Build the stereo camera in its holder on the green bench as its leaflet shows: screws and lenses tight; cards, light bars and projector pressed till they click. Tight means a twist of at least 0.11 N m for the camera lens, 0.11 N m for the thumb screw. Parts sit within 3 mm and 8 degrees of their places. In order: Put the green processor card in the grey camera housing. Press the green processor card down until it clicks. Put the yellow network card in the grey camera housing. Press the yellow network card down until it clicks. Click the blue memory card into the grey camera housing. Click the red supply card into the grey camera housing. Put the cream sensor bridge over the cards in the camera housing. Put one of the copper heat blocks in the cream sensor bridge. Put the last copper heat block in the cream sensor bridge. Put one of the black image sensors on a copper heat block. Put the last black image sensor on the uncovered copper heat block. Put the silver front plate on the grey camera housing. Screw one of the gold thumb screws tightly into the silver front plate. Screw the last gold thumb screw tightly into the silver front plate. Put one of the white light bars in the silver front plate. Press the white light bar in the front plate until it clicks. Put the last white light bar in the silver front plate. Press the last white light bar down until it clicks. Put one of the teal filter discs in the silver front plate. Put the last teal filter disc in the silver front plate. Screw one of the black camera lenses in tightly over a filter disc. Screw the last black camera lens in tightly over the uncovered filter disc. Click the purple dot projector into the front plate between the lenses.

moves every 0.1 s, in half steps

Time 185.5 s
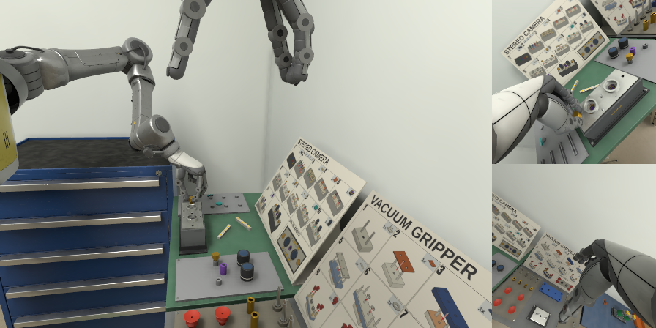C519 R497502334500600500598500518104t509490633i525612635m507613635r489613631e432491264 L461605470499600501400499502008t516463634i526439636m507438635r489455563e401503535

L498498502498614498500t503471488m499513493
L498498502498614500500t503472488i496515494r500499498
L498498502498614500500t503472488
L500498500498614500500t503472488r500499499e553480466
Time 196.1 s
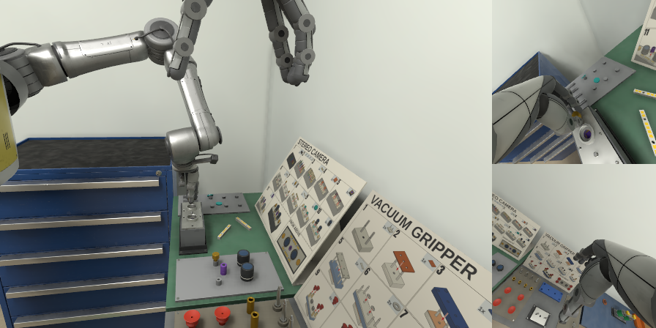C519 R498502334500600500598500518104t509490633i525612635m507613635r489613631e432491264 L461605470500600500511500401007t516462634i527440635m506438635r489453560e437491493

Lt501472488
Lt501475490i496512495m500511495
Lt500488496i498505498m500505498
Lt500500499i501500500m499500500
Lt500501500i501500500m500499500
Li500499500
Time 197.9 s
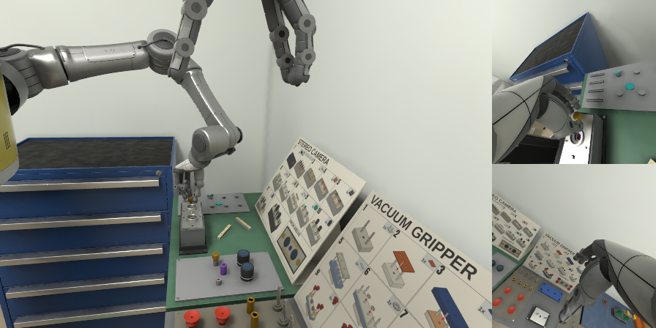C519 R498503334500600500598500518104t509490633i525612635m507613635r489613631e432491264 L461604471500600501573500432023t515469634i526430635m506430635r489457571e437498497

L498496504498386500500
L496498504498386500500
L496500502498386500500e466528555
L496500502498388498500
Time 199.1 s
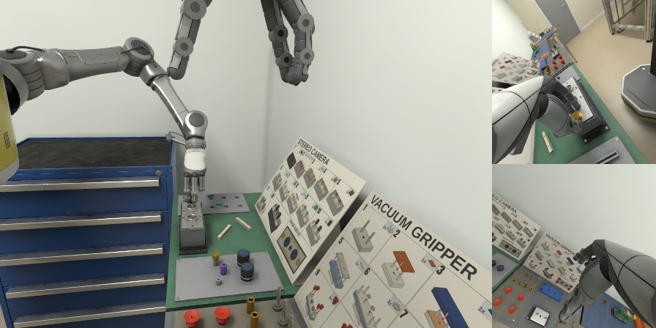C519 R497502334500600500598500518104t509490633i525612635m507613635r489613631e431491264 L461604471499600501472499596022t515468634i526430635m506430635r489457571e403502534

L496496498500384496500
L496498496500386496500
L500496494498386496500e523454475
L502496498498386496500e523490485
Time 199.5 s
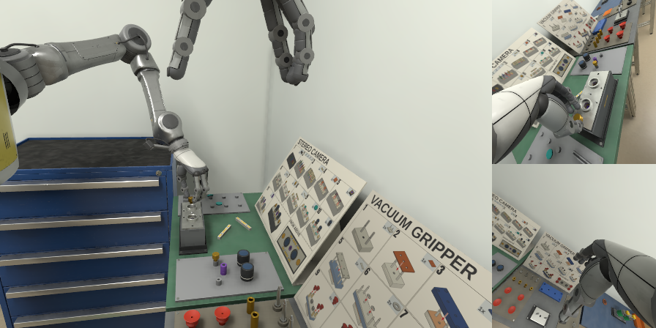C519 R497502334500600500598500518104t509490633i525612635m507613635r489613631e432491264 L461604470500600499415500552022t515469634i526430635m506430635r489457571e401492532

L496500504502386498500e520540497
L492502504504386500500e530574497
L490504502504386502500
L494504500504388502500
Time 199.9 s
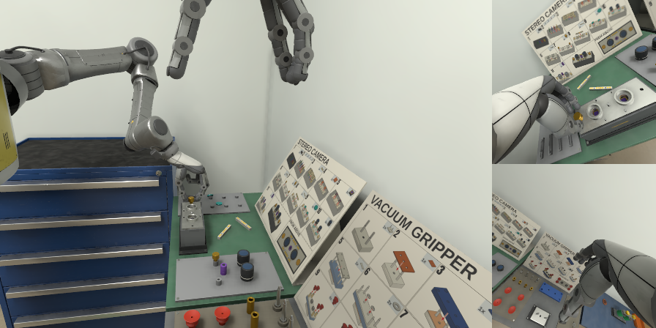C519 R497502334500600500598500518104t509490633i525612635m507613635r489613631e432491264 L461604471500600498408499461022t515469634i526430635m506430635r489457571e407502531

L496504496504402500500e582532441
L496502496504422500500i500501500m500501500
L496498498504452500500t501496500i500504500m500504500
L496498500504480500500t501495500i500505500m500505500
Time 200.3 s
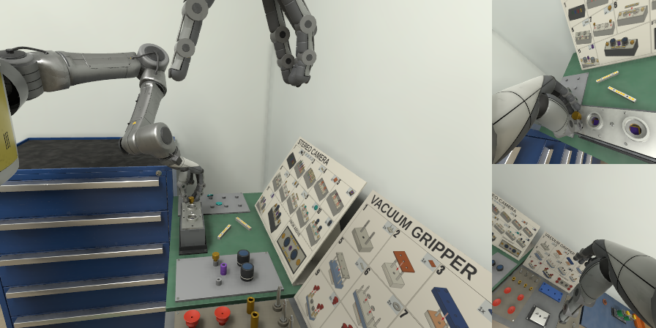C519 R498503334500600500598500518104t509490633i525612635m507613635r489613631e432491264 L461605470500600499436500423018t516466634i526433636m506432635r489457571e419507522

Li500505500m500505500
Lt501496500i500505500m500505500
Lt500501500i500505500m500505500
Lm500503500
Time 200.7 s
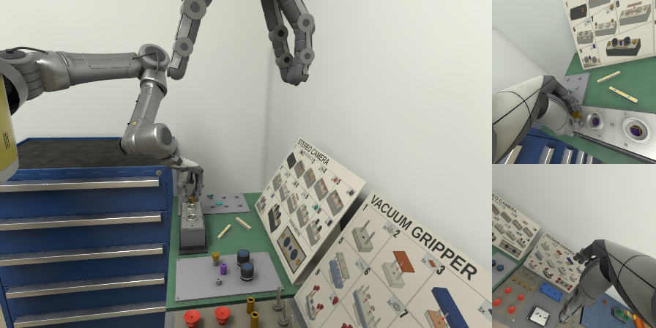C519 R497502334500600500598500518104t509490633i525612635m507613635r489613631e432491264 L461605471500600500437500423012t516466635i526438636m506437636r489457571e420508521

Lt501490497i499504498m500503498r500500499
Lt502479494i498507497m500507496r500500497
Lt503472489i497510495m500511494
Lt503473489i497511495r500500497
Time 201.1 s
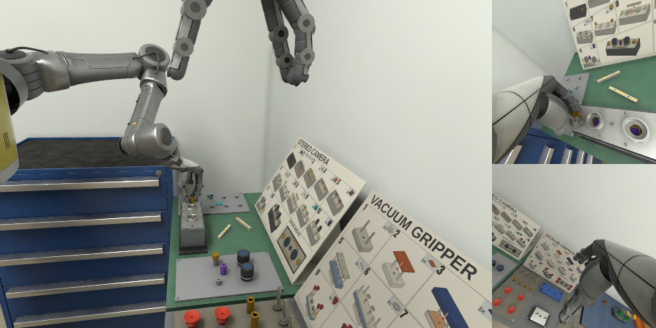C519 R497502334500600500598500518104t509490633i525612635m507613635r489613631e432491264 L461605470500600500437500423009t516463634i526438635m507438635r489457569e420508521

L498498502500518500500t503473489i497513495m499513494r500500497e490494508
L500498502500544500500t503473489r500500497
L498498502500574500500t503473489i498514495r500500497e449484542
L498498502498598498500t503472489r500499497
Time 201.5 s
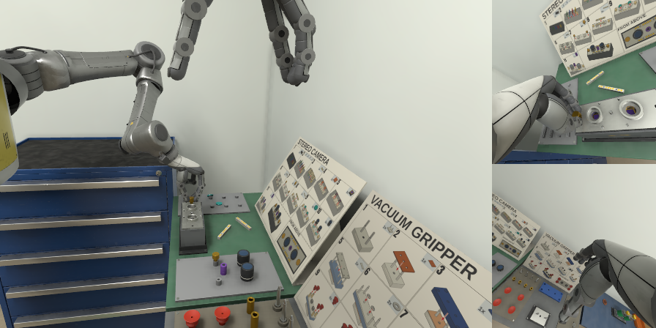C519 R498502334500600500598500518104t509490633i525612635m507613635r489613631e432491264 L461605470500600501412500453008t516462634i526438635m506438635r489457564e414506526

L498498502498610498500t503472489r500499497
L496498502498614500500t503472489
L498498502500616500500t503472489r500499498
L498498502498616498500t503473489
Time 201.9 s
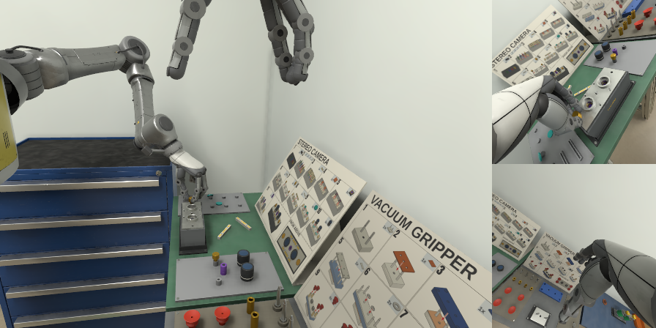C519 R497502334500600500598500518104t509490633i525612635m507613635r489613631e432491264 L461605471500600501406499534007t516462634i526439635m506438635r489455561e398501536

L498498500498614498500t503472489r500499499
L498498500498614500500t503472489r500498499
L498498500498614500500t503472489e549480468
L500496500498614500500t502473489e559506466
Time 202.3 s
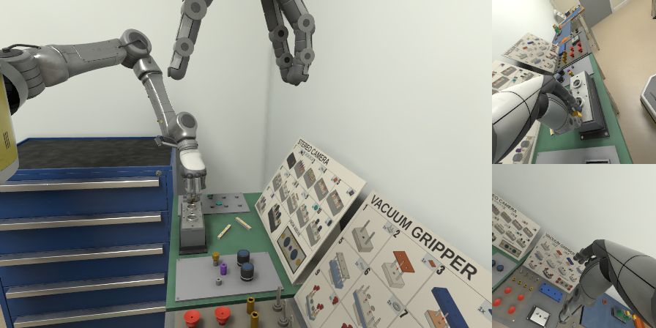C519 R497502334500600500598500518104t509490633i525612635m507613635r489613631e432491264 L461605471501600500452501588007t516462634i526439635m506438635r489453560e401496533

L498496500500616502500t502472488e559532470
L498498500502614502500t502472488
L498498502502614502500t502473488m499513493
L498498500502614502500t502473489
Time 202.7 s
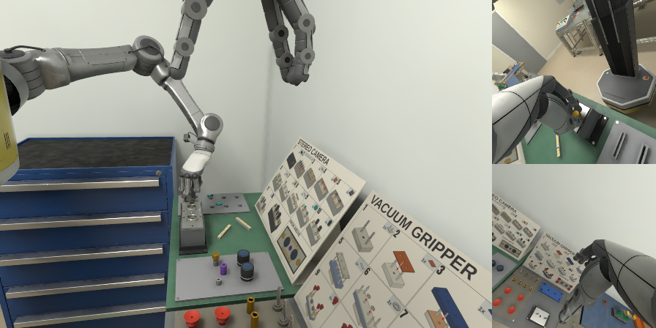C519 R498502334500600500598500518104t509490633i525612635m507613635r489613631e432491264 L461605471501600499543500590007t517461634i527439635m505438635r489453560e414501526

L498498500502614502500t502474489e576526435
L498498498502614502500t502474489
L498498500502614502500t502474489
L498498500504616500500t502474489
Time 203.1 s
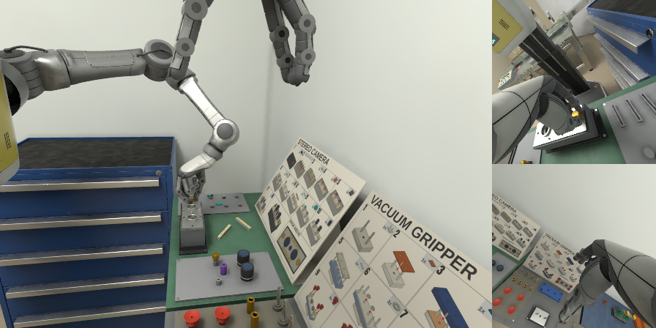C519 R498502334500600500598500518104t509490633i525612635m507613635r489613631e431491264 L461605471501600499596500529006t517461634i526439635m505438635r489453560e427504512

L496498500504616500500t502474489
L496498500504614500500t502474489
L496498500502614502500t502474489e536474435
L496498500502614502500t501474489
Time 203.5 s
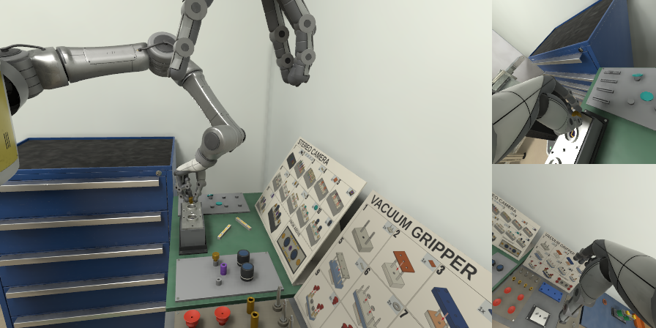C519 R498503334500600500598500518104t509490633i525612635m507613635r489613631e431491264 L461605471500600499586499448006t517462634i526439635m505439635r489453560e436499499

L496498502502614500500t501474489
L496498502502614500500t501473489e512458456
L496498502502600500500t501473489
L496498502502580500500t501473489m501512494e501476484
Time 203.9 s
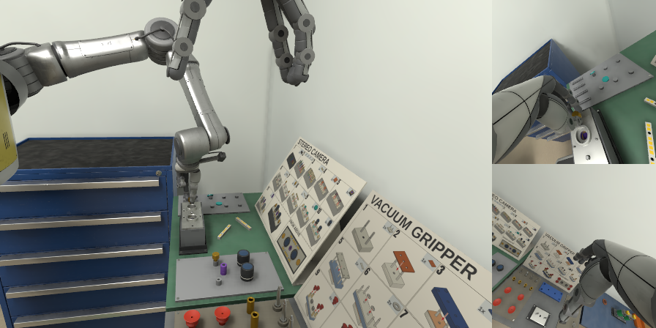C519 R497502334500600500598500518104t509490633i525612635m507613635r489613631e432491264 L461605470500600500533499405006t517462634i526439635m505439635r489453560e438491491

L496498504502548500500t501473489
L498498504t501473489e500504502
L498498502500504500500t501473489
Lt501473489
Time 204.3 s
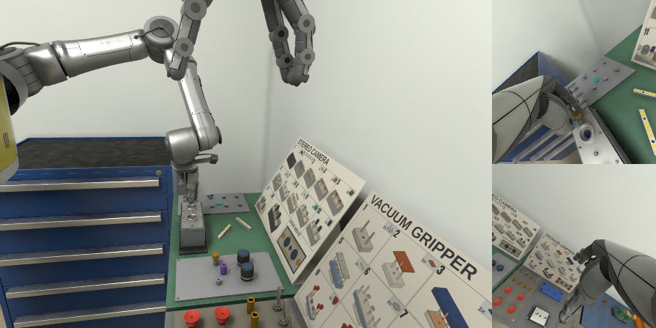C519 R498502334500600500598500518104t509490633i525612635m507613635r489613631e432491264 L461605470500600500511500401007t517462634i527439635m506438635r489453560e437490491

Lt501476490i497512495m500512494
Lt500489496i498505498m500505497
Lt500501500i500499500m499500500
Lm499500500
Li500499500m500499500
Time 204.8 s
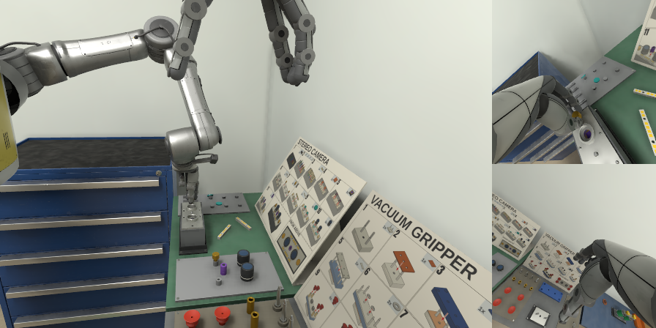C519 R498502334500600500598500518104t509490633i525612635m507613635r489613631e432491264 L461605470500600500511500401009t516463634i527438635m506437635r489453560e437490491

L498498502t500501500i500499500
Lt500502500i500498500m501498500
Lt499505500i500494500m500494500r500501502
Lt499506500i499494500m501493500r500502505
Lt499507500m500496500r500501506
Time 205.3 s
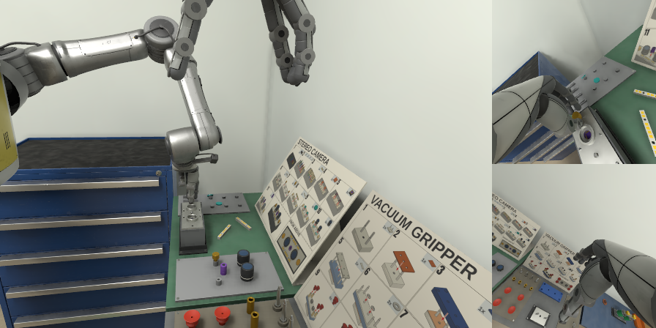C519 R498502334500600500598500518104t509490633i525612635m507613635r489613631e432491264 L461605471500600500511500401017t516466634i527432635m506431635r489454562e437489492

L496498500500498500500i499498500r500501506
L496498500500482500500t499507501r500501505
L498498500500458500500r500502504
L498498502500428500500t500500501r500501503
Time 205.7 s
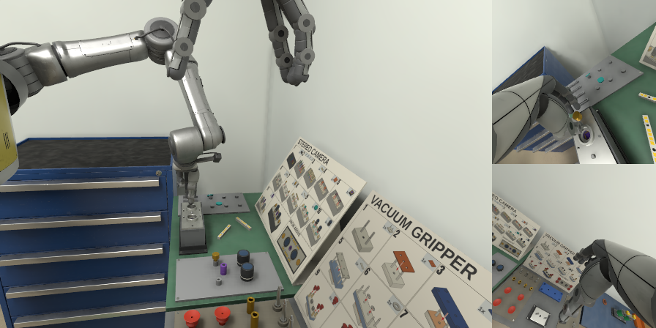C519 R497502334500600500598500518104t509490633i525612635m507613635r489613631e431491264 L461605470500600500526500403026t515472634i526431635m506430635r489456570e438491492

L498498504500402500500t501497500
L498496504498390500500t501496500
L498496504498386498500e487540538
L496496504498386498500
